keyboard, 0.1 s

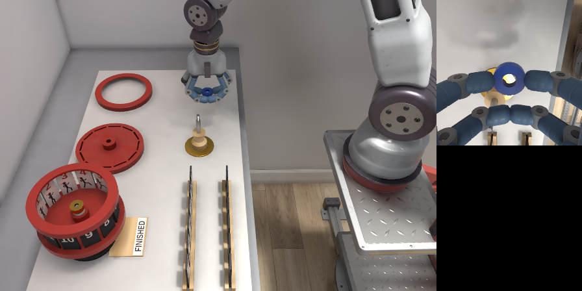R -28 665 820, -1 100 0, 100 1 6, 24, tips 18 -20 131, 18 21 131, -18 6 130, -18 -6 130. Base. Camera 807, 0 72 70, 100 0 0

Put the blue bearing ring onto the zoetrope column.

> a6 r6 s21 x15
